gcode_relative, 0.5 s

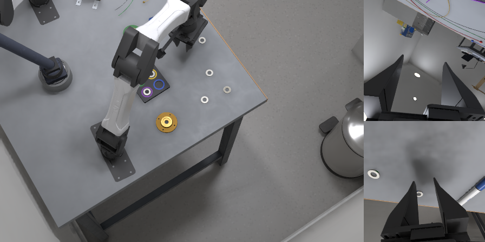R 401 -104 50, 12 6 -99, -52 85 -1, 34. L 280 324 109, 93 -29 -22, 22 93 -30, 75. Camera 34 -789 1574, 16 29 -95, 89 -45 1

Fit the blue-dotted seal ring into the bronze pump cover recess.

T1 G91 G1 X74.0 Y12.6 Z-13.9 A1.0 B-1.1 C-0.9 S34.1
